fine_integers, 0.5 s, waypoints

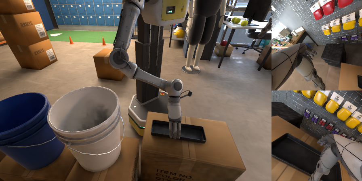R 519 -290 615, 8 8 -99, 70 -71 0, 104, tips 8 -17 129, 25 120 131, 7 120 131, -12 121 127. L 680 -52 1096, 0 0 -100, -100 0 0, 104, tips 9 10 133, 25 -112 135, 6 -113 135, -11 -113 131. Camera 808 -735 1231, -68 43 -59, 54 84 -2
51925,-28957,61459,-28633,-11789,-1595,10370,796,-1737,12873,2531,11975,13074,707,11998,13117,-1167,12112,12713,68028,-5185,109616,22215,-22213,-48,10370,877,989,13310,2492,-11247,13484,648,-11254,13532,-1140,-11323,13129

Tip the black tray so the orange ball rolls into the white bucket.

51984,-28915,71404,-28625,-11793,-1573,10370,778,-1793,12894,2530,11969,13078,702,12004,13111,-1172,12115,12714,68016,-5179,109620,22223,-22214,-24,10370,877,989,13310,2492,-11247,13484,648,-11254,13532,-1140,-11323,13129
